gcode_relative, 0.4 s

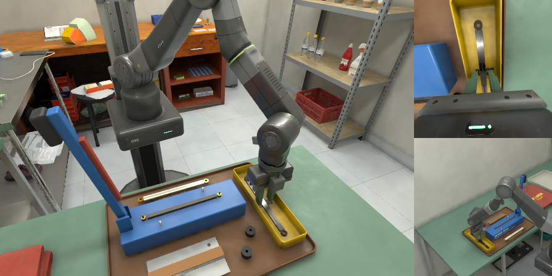R 600 202 34, 0 0 -100, 10 100 0, 25. Base. Camera 928 -133 573, -73 35 -59, 44 90 -1

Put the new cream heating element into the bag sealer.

G91 G1 X-12.0 Y-17.0 Z62.6 A0.0 B-0.1 C-6.8 S29.1
